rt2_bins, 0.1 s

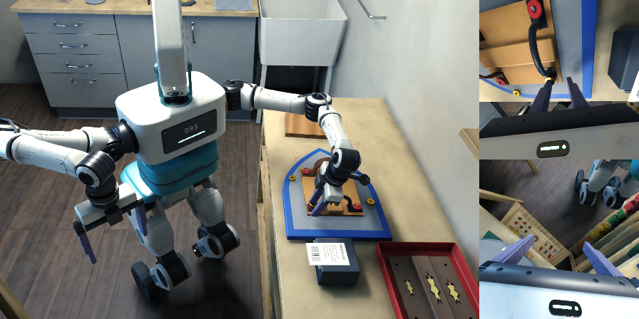R 360 -360 1005, 0 0 -100, 0 100 0, 128. L 500 237 866, -25 -3 -97, 77 -62 -18, 40. Base. Camera 1010 -505 1829, -58 47 -66, 62 79 2

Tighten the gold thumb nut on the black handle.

0 128 128 128 128 128 128 0 122 127 128 128 128 128 177 128 128 128
